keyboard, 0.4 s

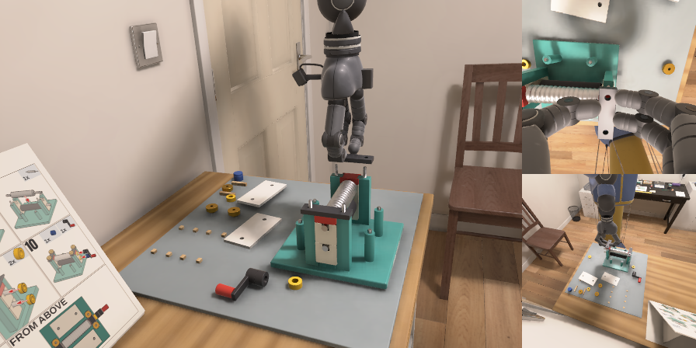R 126 275 719, 0 100 0, 42 0 91, 14, tips 0 -21 159, 15 16 160, -15 16 160. Camera 429, -3 38 92, 100 8 0

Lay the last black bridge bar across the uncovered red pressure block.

> f2 w1 x14
